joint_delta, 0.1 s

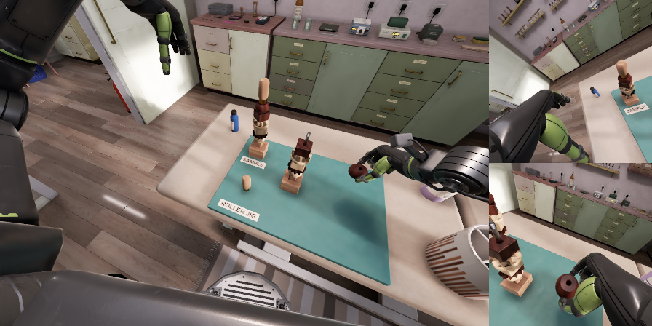R joints 87 80 -93 126 -123 53 -101, 455 -272 216, 9 36 -93, 97 -25 0, 28, tips 14 17 124, 14 75 125, 7 45 63, -10 43 56, -22 42 51. L joints 103 47 -65 92 74 -98 41, 533 246 457, 0 0 -100, -100 0 0, 96, tips 15 12 123, 21 -106 124, 4 -106 125, -13 -107 122, -28 -104 102. Torso joints 405. Camera 98 11 630, 62 10 -77, 16 -99 0

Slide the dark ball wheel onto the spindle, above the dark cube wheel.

R534430537499529578538485t501522495i503477494m500500500r500500500l500500500
